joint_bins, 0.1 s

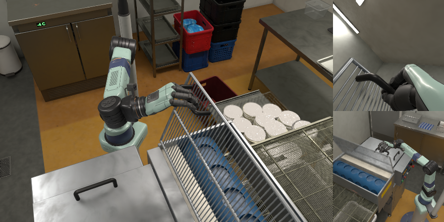R joints 85 -14 109 79 117 86 -85, 244 463 1420, -36 85 -38, -17 35 92, 0, tips 16 43 123, 22 51 126, 7 45 124, -12 58 121, -28 61 109. Camera 814 624 2005, -63 -27 -73, -39 92 -1

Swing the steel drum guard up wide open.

141 125 131 132 143 137 132 0 128 128 129 128 128 128 128 128 128 128 128 128 128 128 128
